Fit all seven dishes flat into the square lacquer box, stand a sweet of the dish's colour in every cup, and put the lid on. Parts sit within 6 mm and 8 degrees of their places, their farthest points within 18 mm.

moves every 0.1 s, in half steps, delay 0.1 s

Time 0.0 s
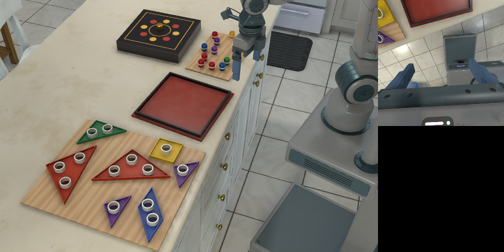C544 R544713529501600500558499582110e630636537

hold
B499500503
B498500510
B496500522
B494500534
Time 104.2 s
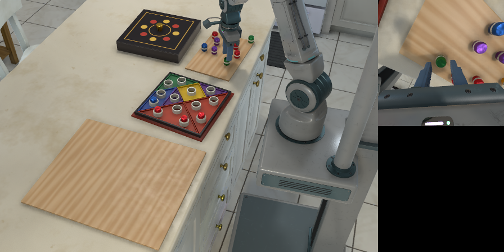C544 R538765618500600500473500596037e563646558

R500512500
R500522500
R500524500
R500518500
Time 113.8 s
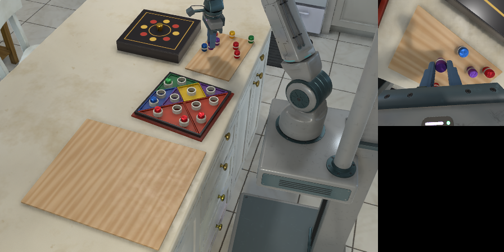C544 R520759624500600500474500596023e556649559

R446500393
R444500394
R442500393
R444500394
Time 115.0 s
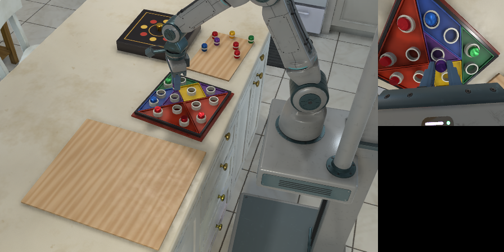C544 R488760563500600501474500596023e551646534

hold
R500502500
hold
hold
R500506500
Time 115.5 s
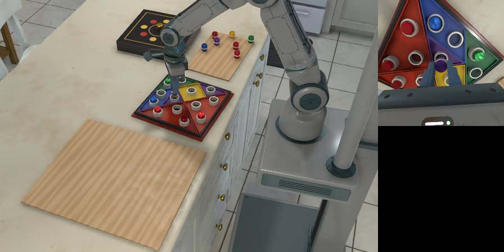C544 R488762563500600500474500596023e551646534

R500514500
R500520500
R499522502
R500520500
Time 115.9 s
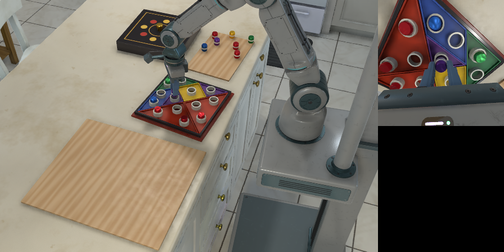C544 R488765563500600500473500596023e548648535

R500518500
R502514501
R502510501
hold
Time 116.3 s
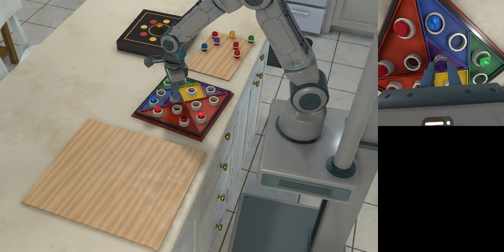C544 R488768563500600500474500596023e547649535

R500502500
hold
hold
R500500500500500500508
hold
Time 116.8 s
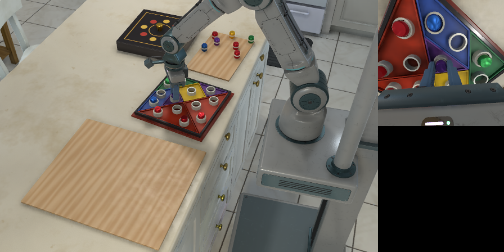C544 R488769563500600500474500596023e547649535

hold
hold
R500498500
R500490500
R501480503500500500506
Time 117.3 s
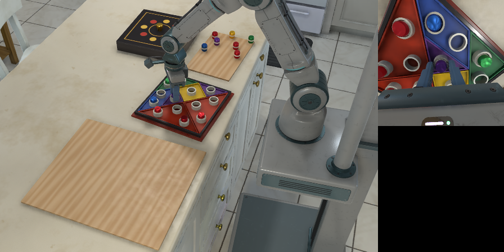C544 R488769563500600500474500596031e547648535

R505464515
R512454532
R522464561
R532484585
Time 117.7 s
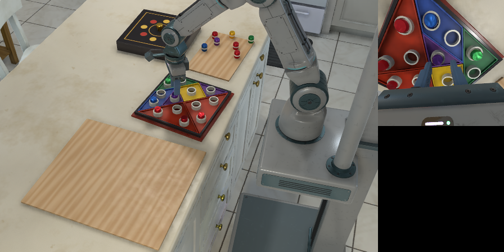C544 R490761567500600500474500596037e552646537

R536496602
R538500610
R540500611
R540500611
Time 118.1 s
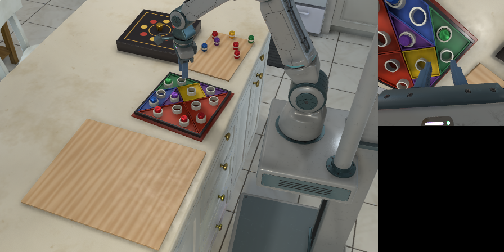C544 R498760590500600500474500596037e553647546

R540500611
R542500612e491520548
R540500611
R538500610
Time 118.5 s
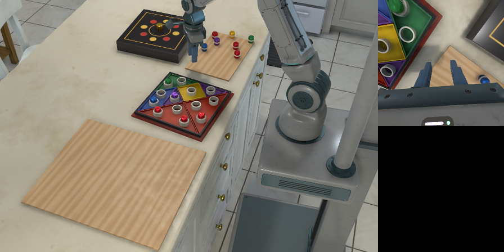C544 R505760611500600499474501596037e552650555

R539500608
R538502603
R528514580
R519526555
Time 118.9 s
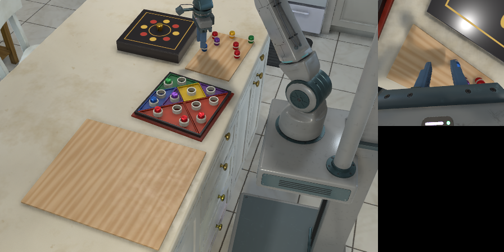C544 R514760636500600499474501596037e551658570

R509526528
R504518509
R500508500
hold
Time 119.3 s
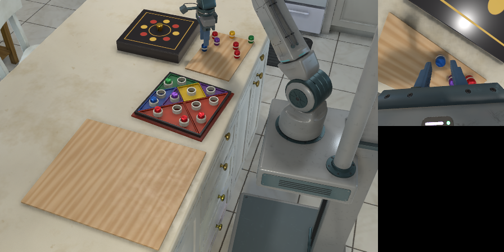C544 R516765642500600499474501596037e550660574

hold
hold
R500512500
R500524500
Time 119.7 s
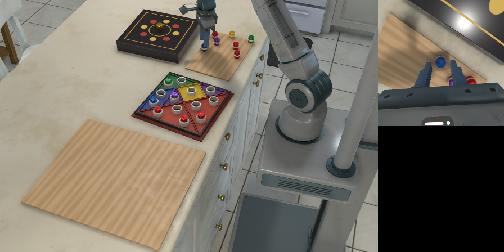C544 R516765641500600500474500596037e550660574

R500526500
R500518500
hold
R500502500
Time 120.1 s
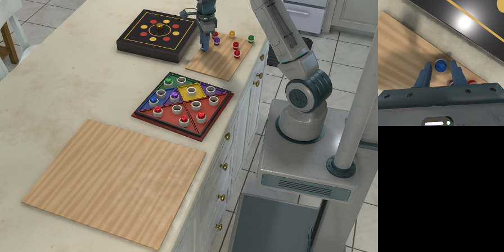C544 R516770641500600499474500596037e549662575

R500500500500500500484
hold
hold
hold
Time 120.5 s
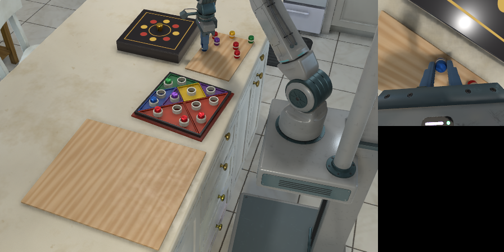C544 R516770642500600499474501596023e549662575

hold
R500500500500500500497
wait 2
R500492500
R499480497
R496458491
R489444480
R474452453
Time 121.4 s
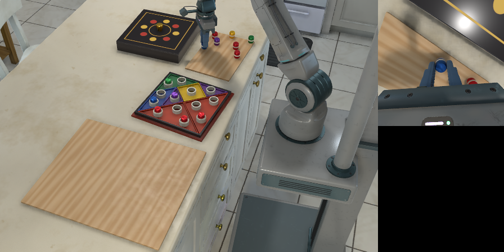C544 R516766641500600499474500596023e550660573

R460472426
R447488407
R443496398
R441500394e486482441
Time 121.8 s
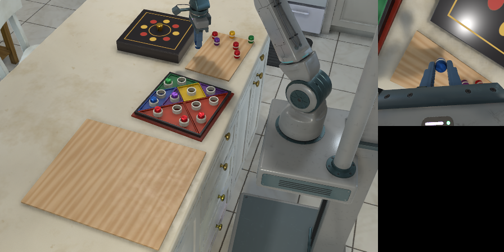C544 R508759627500600500474500596023e550654563

R439500393
R442500393
R443500395
R441500394
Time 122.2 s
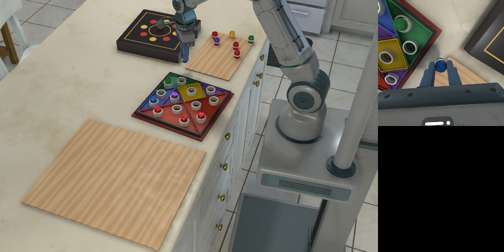C544 R494758601500600500474500596023e547651549

R439500393
R443500395
R446500405
R458506425
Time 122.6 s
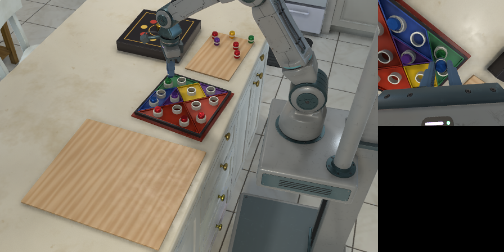C544 R481759578500600500474500596023e544651540

R470512448
R485516473
R494514490
hold
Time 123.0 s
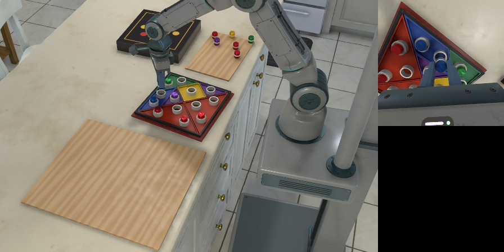C544 R476761569500600500474500596023e542652537

hold
hold
hold
R502508501
R502514501
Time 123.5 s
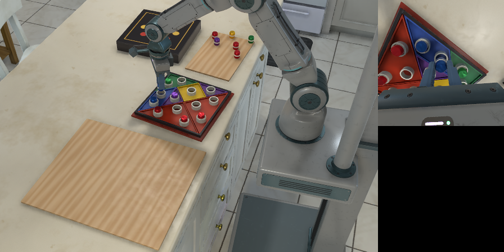C544 R476762568500600500474500596023e542652537

R500520500
R500522500
R499522502
R499518502
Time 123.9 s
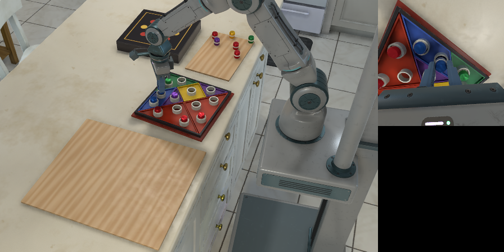C544 R476766568500600500474500596023e539654538

R500514500
R501508498
R500504500
hold
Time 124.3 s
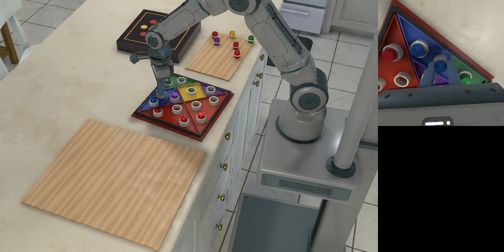C544 R476769568500600500474500596023e538654538

hold
hold
R500500500500500500508
hold
hold
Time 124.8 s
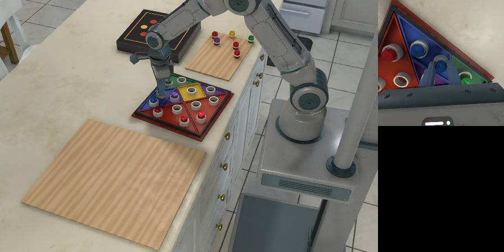C544 R476769568500600500474500596031e538655538

hold
R501494498
R501486498
R508472507500500500506
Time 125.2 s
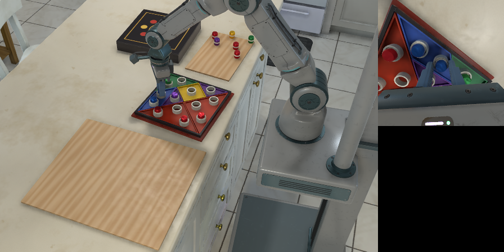C544 R476768568500600500474500596031e538654538

R520456518e528480495
R544456537500502500500
R569472556
R589490574500504500500
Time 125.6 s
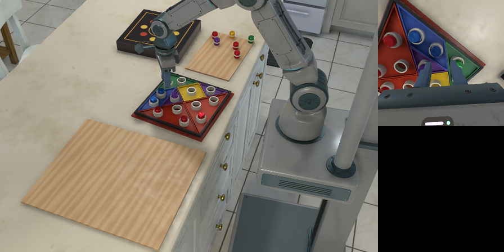C544 R484760576500600500474500597037e547649539

R598498582
R602500584500504500500
R603500585
R604500588501504498500
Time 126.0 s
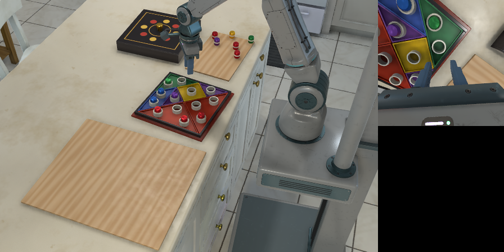C544 R506760594499600500477500597037e556645546

R602500587501504498500
R603500585
R602500587500504500500
R602500584
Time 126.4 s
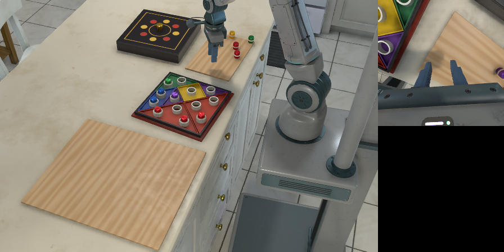C544 R526759610500600500479500598037e562644551

R598500582501504498500
R585508572
R562522552
R537528533500502500500
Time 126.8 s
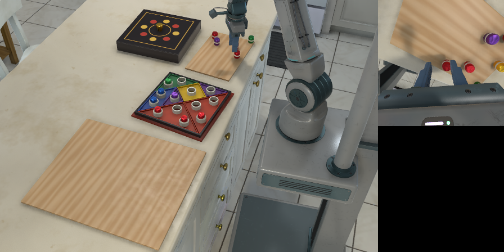C544 R547762628500600500481500598037e566647562

R515522513
R504512505
R500506500
hold
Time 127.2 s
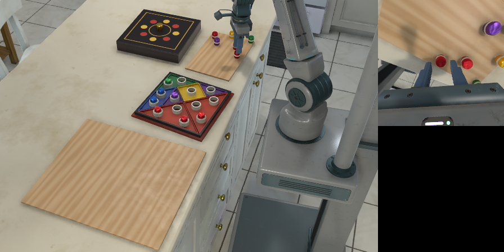C544 R549765630500600499482501598037e565648565

hold
hold
R500510500
R500522500
R500524500
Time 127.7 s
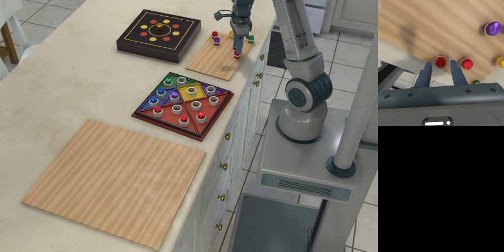C544 R549766629500600500482500598037e565648565

R500516500e488508505
R501508498
hold
hold
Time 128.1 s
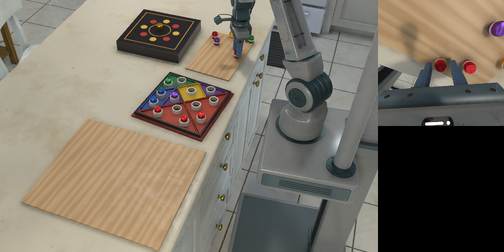C544 R549770629500600500482500598037e563650567

R500500500500500500484
hold
hold
hold
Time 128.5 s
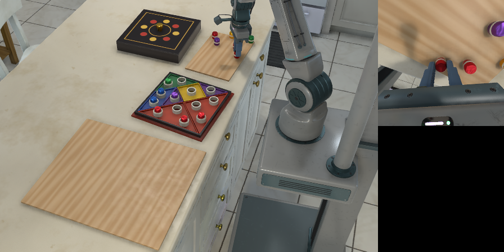C544 R549770629500600500482500598023e563650567

hold
R500500500500500500497
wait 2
R500492500
R498480499
R493458492
R487446479
R469454454
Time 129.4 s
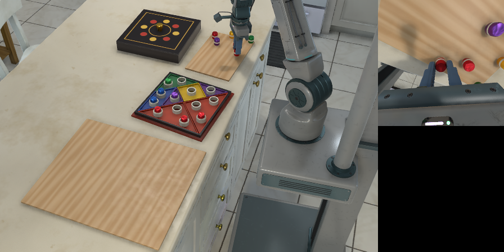C544 R548763628500600500482500598023e565647562

R450472430
R435488412
R430496402
R426500395
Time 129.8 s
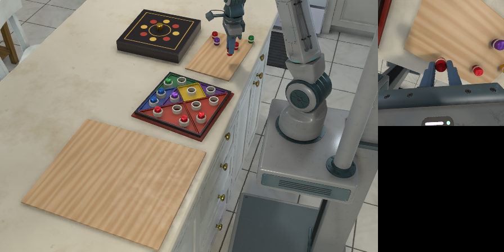C544 R536758612500600500482500598023e567642550

R426502395
R427500398
R426500400
R427500398
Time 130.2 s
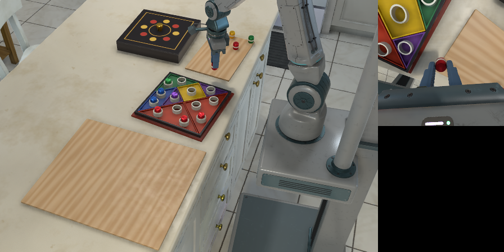C544 R521758590500600500482500598023e567641541

R427500398
R427500398
R427500398
R428500401
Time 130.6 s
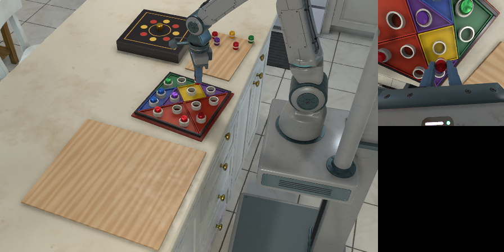C544 R507758571500600501482499598023e564641537

R432500406
R448506426e469510473
R464512450
R480514475
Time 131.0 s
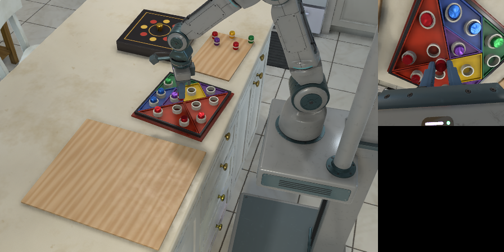C544 R492759550500600501482499598023e556643530

R493512492
R500506500
hold
hold
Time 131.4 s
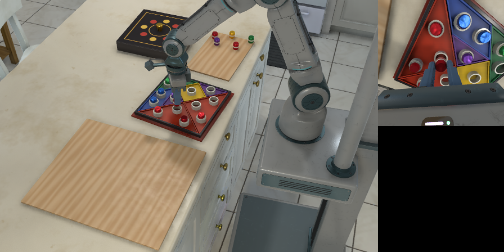C544 R491761548500600500482500598023e555644529

R500508500
R500516500
R500520500
R499522502
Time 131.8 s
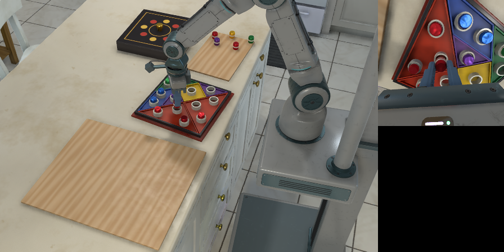C544 R490764548500600500482500598023e553645530

R500520500
R500518500
R500514500
R500510500
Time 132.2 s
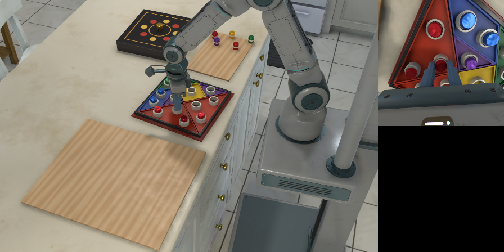C544 R491768548500600500482500598023e551646530

hold
hold
R500500500500500500508
hold
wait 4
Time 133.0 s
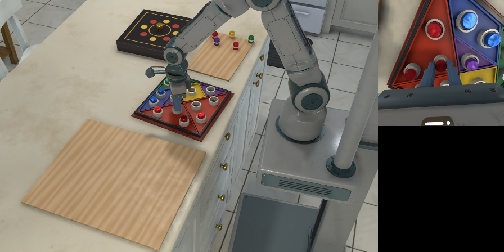C544 R491769548500600500482500598029e550646530

hold
R500492500
R502480504500500500506
R508464518
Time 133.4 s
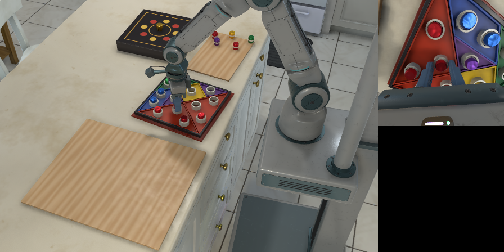C544 R491768548500600500482500598037e551646530

R513454538
R524466567
R535484592
R541496605
